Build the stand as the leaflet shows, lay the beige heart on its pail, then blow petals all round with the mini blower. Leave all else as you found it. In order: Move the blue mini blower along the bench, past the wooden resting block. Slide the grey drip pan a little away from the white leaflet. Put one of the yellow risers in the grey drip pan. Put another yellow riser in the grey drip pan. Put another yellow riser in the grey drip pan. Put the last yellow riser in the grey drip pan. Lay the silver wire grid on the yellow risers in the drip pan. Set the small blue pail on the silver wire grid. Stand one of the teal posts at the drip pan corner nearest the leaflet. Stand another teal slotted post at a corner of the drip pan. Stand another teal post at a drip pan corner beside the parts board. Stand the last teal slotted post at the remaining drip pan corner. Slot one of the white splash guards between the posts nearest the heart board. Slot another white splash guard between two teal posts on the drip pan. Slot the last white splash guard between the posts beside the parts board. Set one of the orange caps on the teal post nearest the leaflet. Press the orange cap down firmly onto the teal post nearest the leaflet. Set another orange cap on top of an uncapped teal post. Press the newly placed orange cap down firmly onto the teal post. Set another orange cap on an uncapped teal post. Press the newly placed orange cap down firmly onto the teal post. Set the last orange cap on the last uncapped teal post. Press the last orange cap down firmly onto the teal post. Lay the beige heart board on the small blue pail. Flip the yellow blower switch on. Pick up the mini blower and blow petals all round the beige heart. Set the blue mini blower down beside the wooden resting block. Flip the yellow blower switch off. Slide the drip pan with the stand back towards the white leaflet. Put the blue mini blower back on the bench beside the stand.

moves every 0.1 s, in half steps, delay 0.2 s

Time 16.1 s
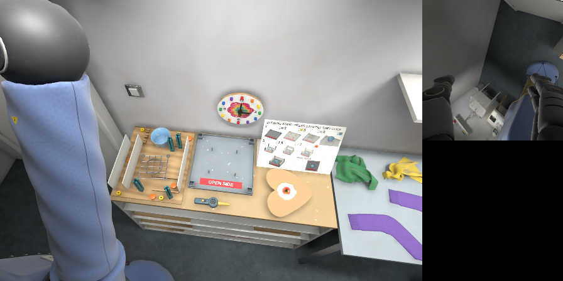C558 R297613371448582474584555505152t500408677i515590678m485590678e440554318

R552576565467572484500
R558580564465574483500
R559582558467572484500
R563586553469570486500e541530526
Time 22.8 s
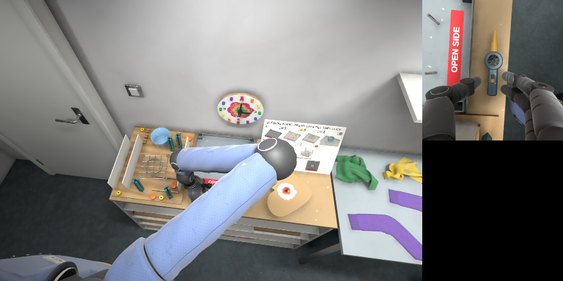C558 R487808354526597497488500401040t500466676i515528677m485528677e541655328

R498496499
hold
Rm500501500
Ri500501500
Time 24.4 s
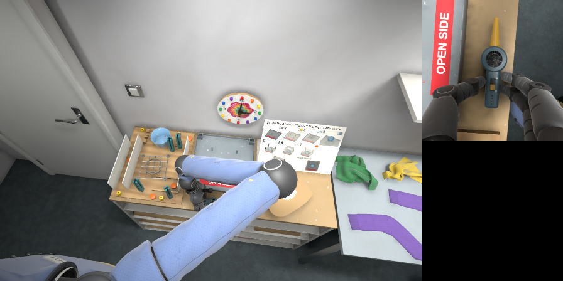C558 R488822353525597497489500401028t500474677i515525678m485525678e546676322

Rt500516493i500488495m500488495
Rt500528486i500479491m500478491
R497498498t500532484i500475490m500474490
R497496498m500475490
R498476499i500474490m500474490
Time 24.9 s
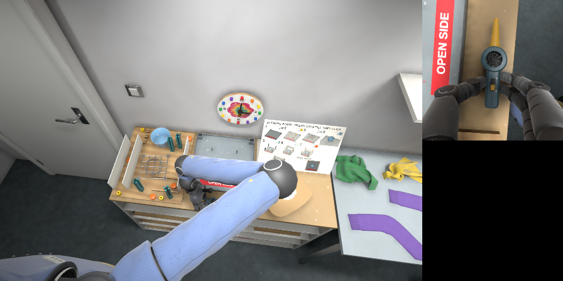C558 R488822353525597497489500401024t500477676i515523678m485523678e546676322

R501450498
R515430496500498500500
R536422493500494500500
R568438489500490500500e549468412
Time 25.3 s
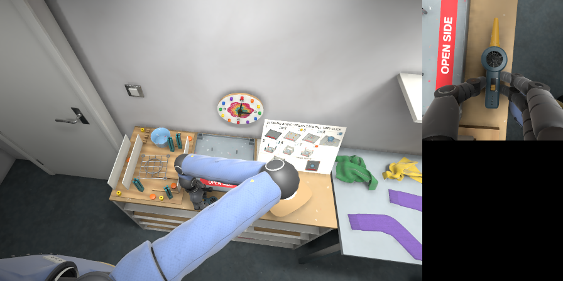C558 R488817353525597497489500401023t500477676i515523678m485523678e548673321

R598466485500486500500e556482388
R621484484500482500500e559494366
R631494484501480498500
R632496482499480497500
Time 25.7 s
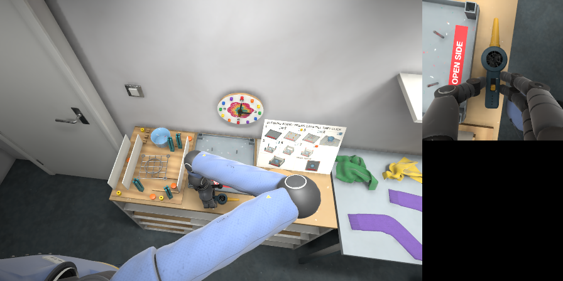C558 R502805352524597499497500400023t500477676i515523678m485523678e558666302

R633496480499480497500
R626496483501480498500
R625496485501482498500
R628496484501482498500
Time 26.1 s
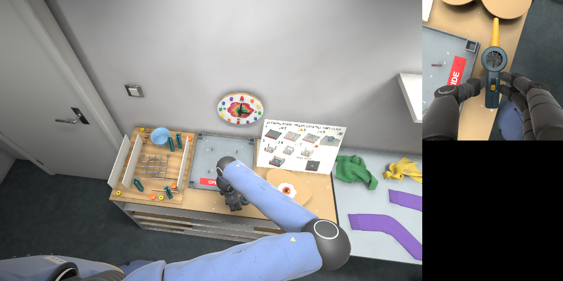C558 R532805349524597503512500401023t500477676i515523678m485523678e568669272

R629496482501480498500
R632496482501480498500
R631494484501480498500
R632494485503480499500
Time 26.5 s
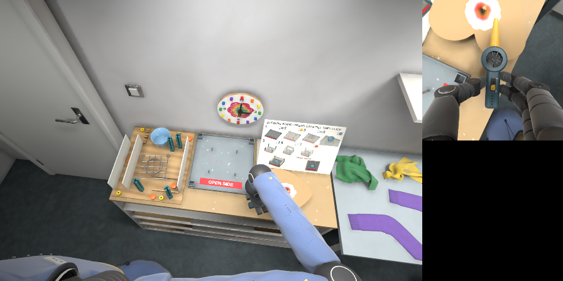C558 R561805345523597506526500404023t500477676i515523678m485523678e571673248

R633496483502480497500
R632496482502480497500
R631494484501480498500
R631494484501480498500
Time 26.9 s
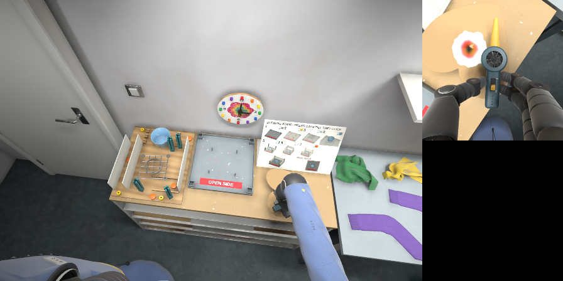C558 R591805342521597510541500409023t500477676i515523678m485523678e571676234

R631496484501480498500
R611502487502484497500
R585514490502488497500
R558522494501492498500
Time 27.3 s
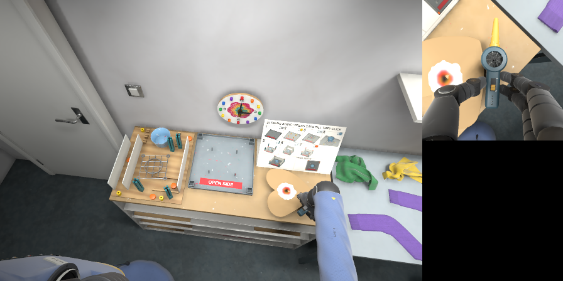C558 R621805338519597514555501416023t500477676i515523678m485523678e571676233

R531526497499494497500
R514532500
R507536500
R501538498
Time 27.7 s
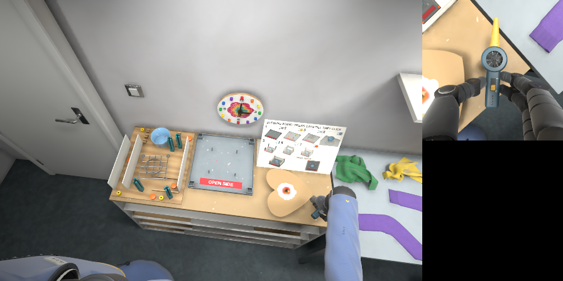C558 R635810337518597515560501420023t500477676i515523678m485523678e571676238

R498540496
R497526498
hold
hold
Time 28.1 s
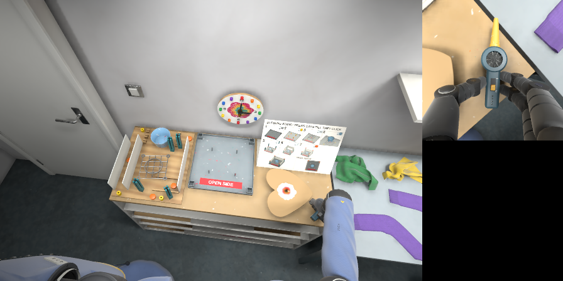C558 R637818337519597515561500421023t500477676i515523678m485523678e571677244

hold
hold
hold
R497494501
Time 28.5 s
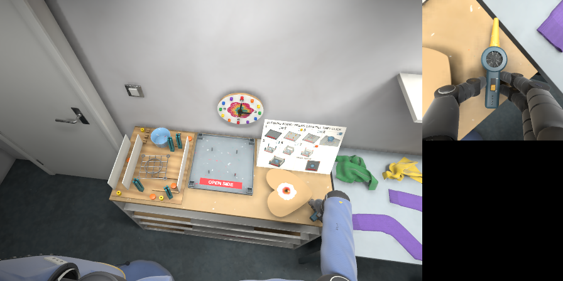C558 R637821337519597515561501421023t500477676i515523678m485523678e571678244

hold
hold
hold
R497498498
R497500498
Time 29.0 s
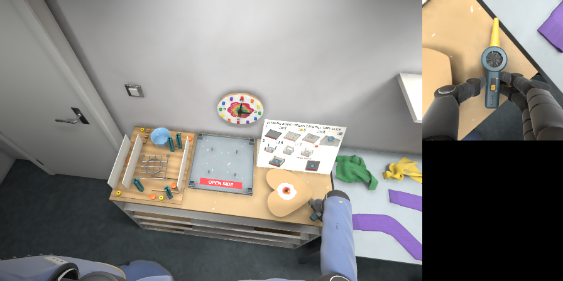C558 R637821337519597515561501421023t500477676i515523678m485523678e571678244

R498502499
R498502499
hold
R497498498
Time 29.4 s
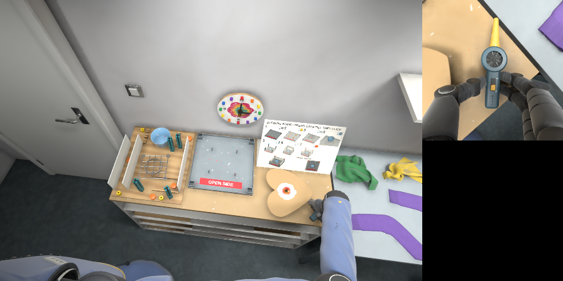C558 R637822337519597515561500421023t500477676i515523678m485523678e571678245

hold
R498494499
hold
R497496498
hold
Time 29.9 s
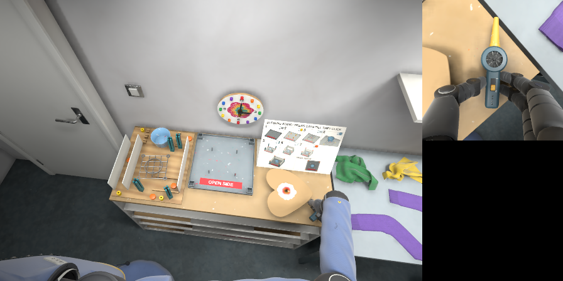C558 R637822337519597515561500421023t500477676i515523678m485523678e571678245

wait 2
Rt500529486i500475490m500475490
Rt500514495i500488496m500488496
Rt500499500i500500501m500500501
Rt500499500i500501500m500502500
